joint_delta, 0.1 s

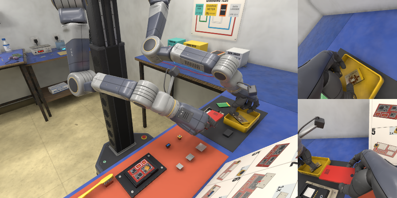R joints 27 16 -41 81 50 -46 14, 536 -11 882, -1 76 -65, 100 2 0, 25, tips 15 22 124, 15 77 125, 6 45 63, -10 43 56, -22 42 51. L joints -45 47 66 58 -77 -66 67, 580 190 830, 0 0 -100, -43 -90 0, 25, tips 16 -19 107, 16 -74 108, 6 -43 74, -10 -40 66, -21 -40 59. Torso joints 643. Base. Camera 764 -443 1248, -66 55 -51, 65 76 -3

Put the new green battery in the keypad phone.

R500500500500500500500485t501513497i501487498m500500500r500500500l501499501 L505522499496458408615501t500501500i500499500m500500500r500500500l500501501 B500500500
